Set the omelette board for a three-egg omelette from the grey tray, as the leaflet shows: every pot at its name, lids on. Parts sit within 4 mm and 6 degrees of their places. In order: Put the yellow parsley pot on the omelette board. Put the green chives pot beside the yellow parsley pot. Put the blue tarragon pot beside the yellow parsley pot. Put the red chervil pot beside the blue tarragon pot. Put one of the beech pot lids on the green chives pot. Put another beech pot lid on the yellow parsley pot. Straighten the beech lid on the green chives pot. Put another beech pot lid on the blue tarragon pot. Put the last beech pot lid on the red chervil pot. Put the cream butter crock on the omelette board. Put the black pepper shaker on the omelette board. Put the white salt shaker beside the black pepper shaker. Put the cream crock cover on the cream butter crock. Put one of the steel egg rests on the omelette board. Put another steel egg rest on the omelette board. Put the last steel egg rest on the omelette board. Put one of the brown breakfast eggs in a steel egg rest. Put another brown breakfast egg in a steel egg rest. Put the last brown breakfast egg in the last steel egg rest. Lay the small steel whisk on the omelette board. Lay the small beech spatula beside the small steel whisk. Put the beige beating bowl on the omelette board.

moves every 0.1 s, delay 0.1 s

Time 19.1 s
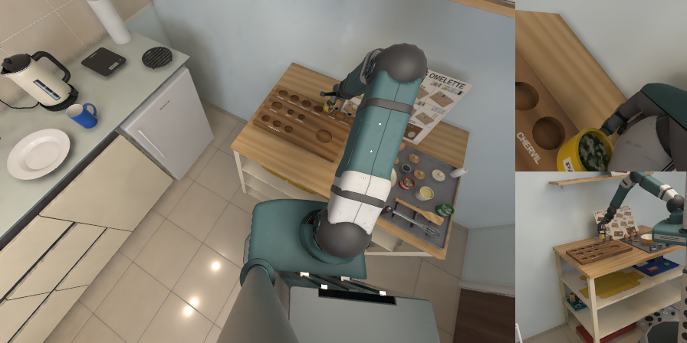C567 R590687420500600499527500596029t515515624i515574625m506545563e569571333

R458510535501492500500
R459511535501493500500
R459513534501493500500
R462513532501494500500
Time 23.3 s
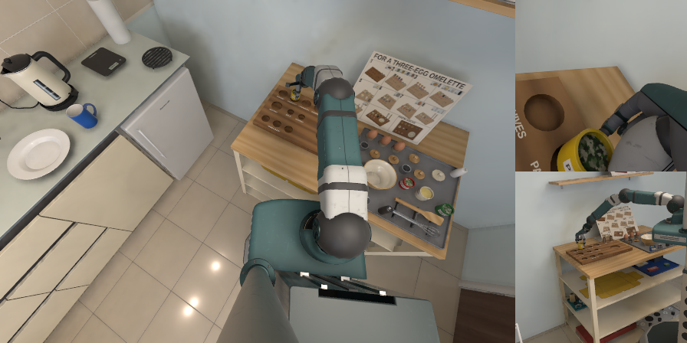C567 R555700450498600500507500600029t514514624i515573625m506545563e553601345

R499505499
R500506499499501501500
R500506500
R500506500500500500500
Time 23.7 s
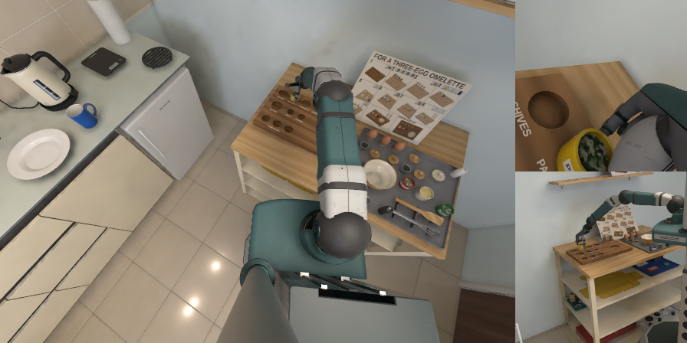C567 R554702449497600499509502600029t514514624i515573625m506545563e553603346

R500506500
R500507500
R499499500
hold
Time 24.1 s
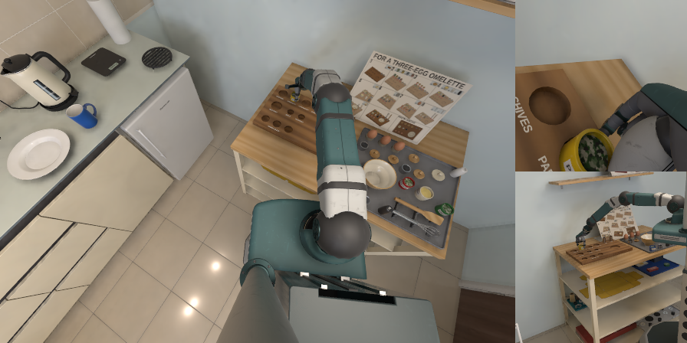C567 R554705449497600498509502600029t514514624i515573625m506545563e553605346

hold
hold
hold
hold
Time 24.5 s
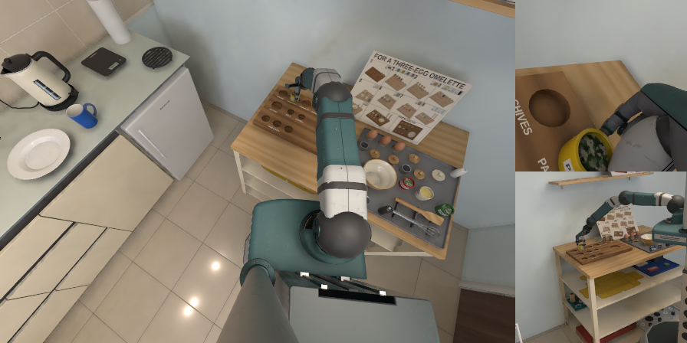C567 R554703449497600499509502600029t514514624i515573625m506545563e553604346

R500500499
R500502499t502515498
R500505500
R500505500
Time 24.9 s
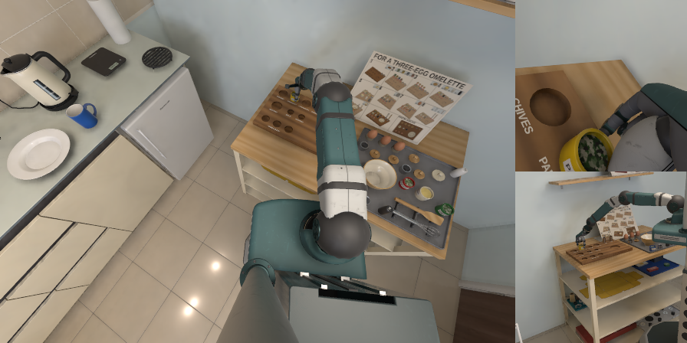C567 R554703449497600499509502600029t514514624i515573625m506545563e553604346

hold
hold
Rt502512499i501490499
R500499500t500504500i500497500
R500498500t500499500i500501500
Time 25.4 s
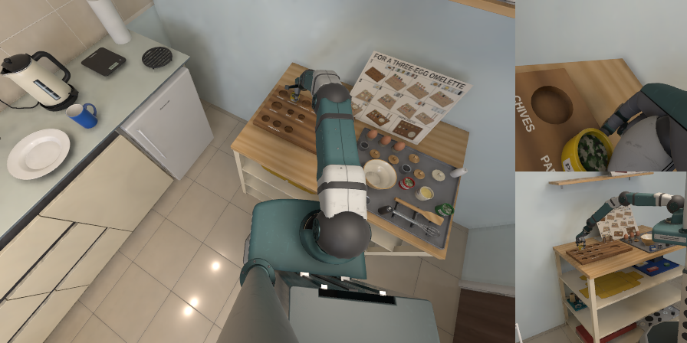C567 R554705449497600499509502600030t515514624i515573625m506545563e553605346

R500498500t499496500i500503500
Rt499495500i500504500
R500497500t500489500i500514500m500499505
R500493500t500494500i500512500m500498507
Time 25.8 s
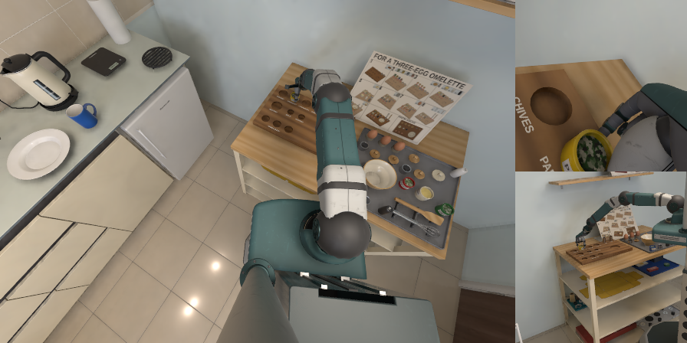C567 R554704449497600499509502600035t515511624i515577626m506545563e553605346

R501488498i500507500m500499508
R506479493500501500500m500500506
R514471486500503501500t500501500m500501504
R525473474500506501500
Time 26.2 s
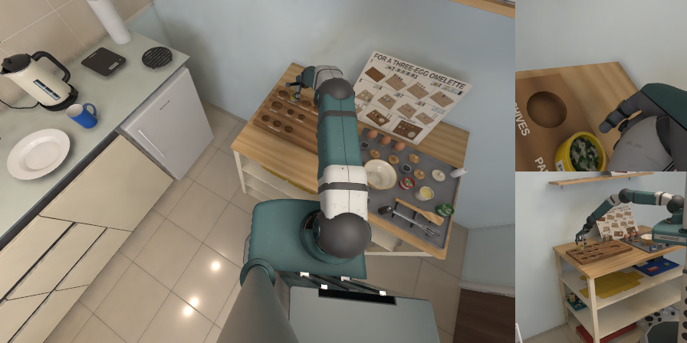C567 R555700449497600499509502600046t515505624i515588626m506543571e554599345

R533481465500508501500
R537485461500509501500m500500501
R538486460500509502500
R538486460500509502500
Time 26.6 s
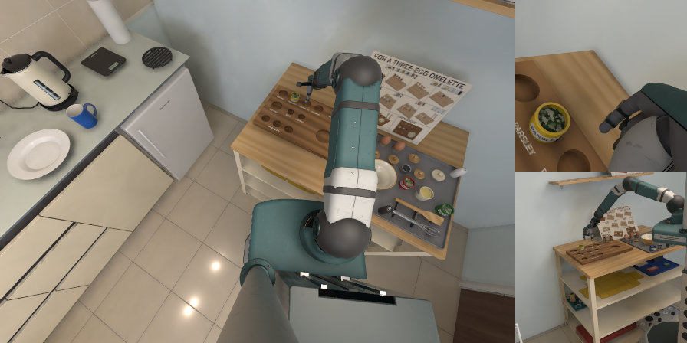C567 R568689435495600501520500598045t515506624i515588626m506544574e559580339

R538486460500510501500
R539488460500510501500
R540490460500510501500
R541492459500511502500
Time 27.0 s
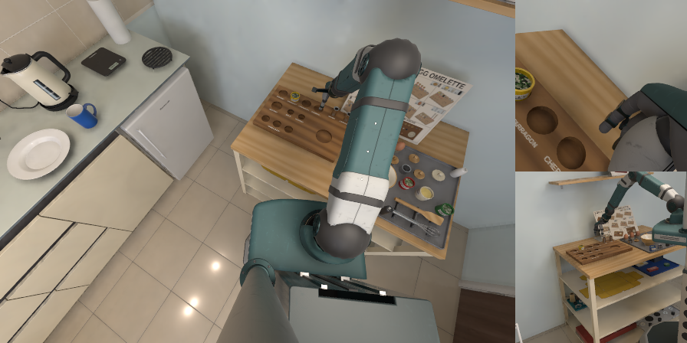C567 R583684418493600503534500594045t515506624i515588626m506544574e566566331

R540494459500512502500
R540496459500512502500
R540497459500512501500
R541498459500512501500
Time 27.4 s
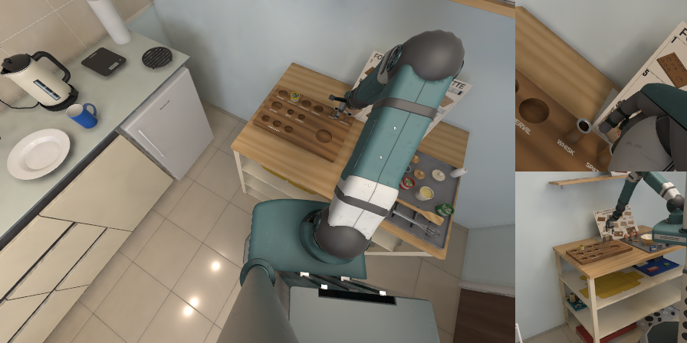C567 R598681403491599505548500588045t515506624i515588626m506544574e574558323

R541500458500512501500
R541501458501513501500
R540502458501513501500
R540503458501513501500
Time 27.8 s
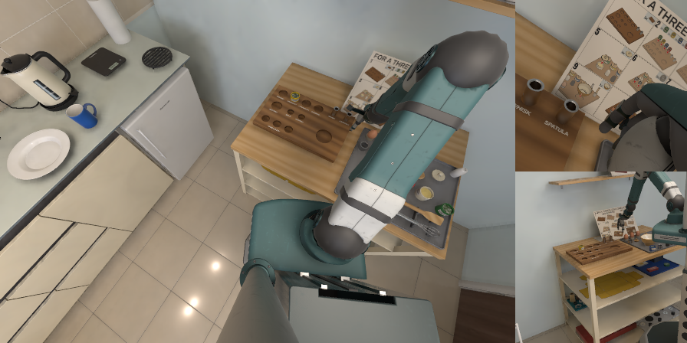C567 R614680386490599507563500578045t515506624i515588626m506544574e581554315

R540505458501514501500
R541506458501514501500
R541506457501514501500
R540506457501514501500
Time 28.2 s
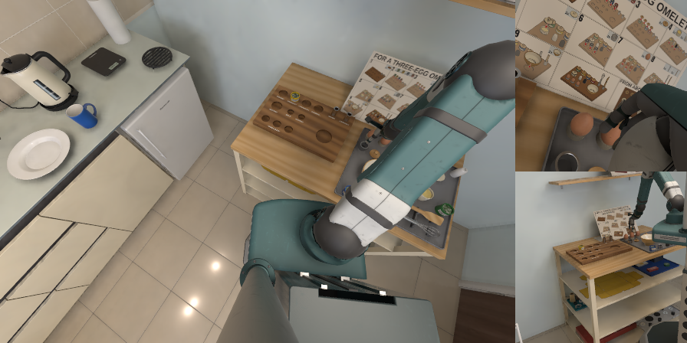C567 R633682367491599512579500561045t515506624i515588626m506544574e589554308

R540506457501514500500
R540506457501514500500
R540506457501514500500
R539506458501514500500
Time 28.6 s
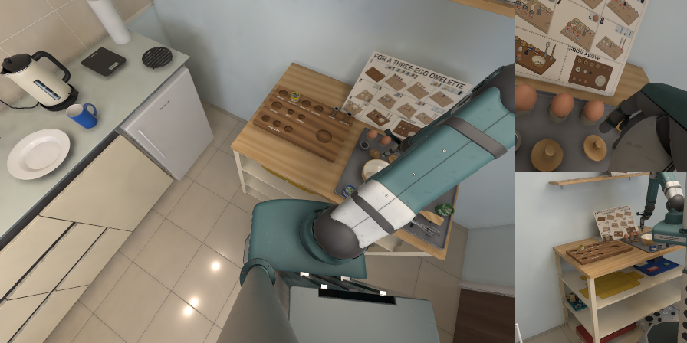C567 R649685350492598516590500543045t515506624i515588626m506544574e598555301

R539506457501514500500
R539506457501514500500
R539505457501513500500
R539506457501513500500
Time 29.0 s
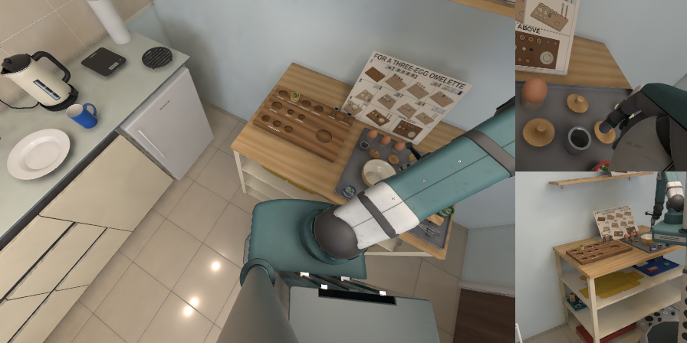C567 R664687335495598519596500526045t515506624i515588626m506544574e606558293

R539505457502513500500
R539506456502513500500
R539506456501512500500
R538506457501512499500
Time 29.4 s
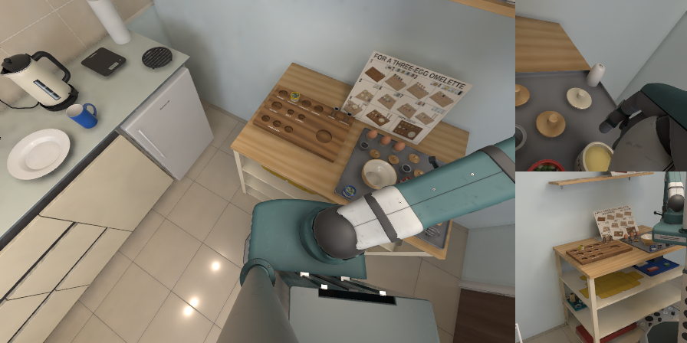C567 R682690315498597523600501505045t515506624i515588626m506544574e614562284

R537505458502511499500
R534505461501510499500
R529505466501508500500
R522503475501506500500
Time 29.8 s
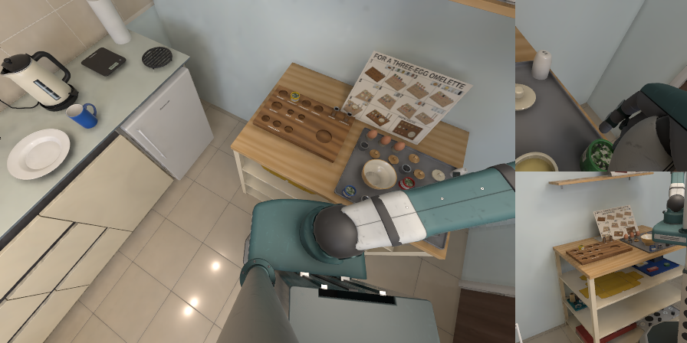C567 R698692299502597525599500488045t515506624i515588626m506544574e620568276

R514502483501504499500
R507500490500502499500
R502500496
hold
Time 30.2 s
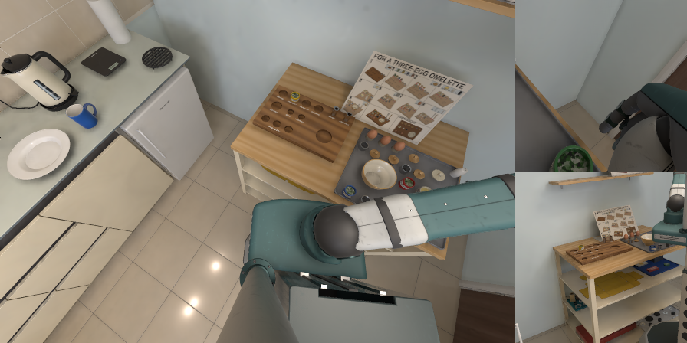C567 R705693291504597525598500482045t515506624i515588626m506544574e623572272

hold
R501505501
R502510502
R504517504
